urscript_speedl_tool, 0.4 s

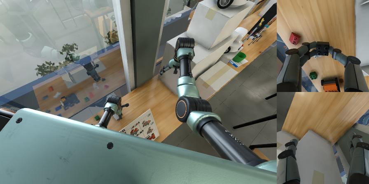R 221 594 457, 0 100 0, -97 0 24, 126, tips 0 -75 146, 12 74 147, -12 74 147. L -147 857 283, 0 100 1, 29 1 -96, 25, tips 0 21 145, 12 -21 147, -12 -21 146. Base. Camera 928, 0 87 49, 100 0 0

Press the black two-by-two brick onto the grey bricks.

speedl(in_tool([0.001, 0.002, -0.001, 0.00, 0.00, 0.00]), a=5) # right
rq_move(0) # right
set_thumb([0.000, 0.000, 0.000]) # right
set_index([0.000, 0.000, 0.000]) # right
set_middle([0.000, 0.000, 0.000]) # right
speedl(in_tool([-0.268, 0.055, -0.050, 0.02, -0.01, -0.31]), a=5) # left
rq_move(234) # left
set_thumb([0.000, 0.000, 0.000]) # left
set_index([0.000, 0.000, 0.000]) # left
set_middle([0.000, 0.000, 0.000]) # left
set_base([0.000, 0.000, 0.000])
